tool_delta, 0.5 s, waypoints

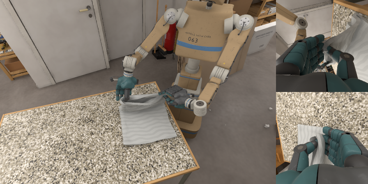R -120 858 724, -20 92 -32, -27 27 93, 0, tips 0 -12 178, 43 13 183, 14 13 183, -14 13 183, -43 13 183. L 169 834 754, -64 26 72, 0 94 -34, 0, tips 0 23 179, 43 -2 183, 14 -2 183, -14 -2 183, -43 -2 183. Camera 1049, -2 74 68, 100 3 0

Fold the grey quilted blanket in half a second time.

R483455567514501504501t500504499i500498499m500498499r500498499l500498499 L485591452476480480501t500492498i500504498m500504498r500503499l500504498
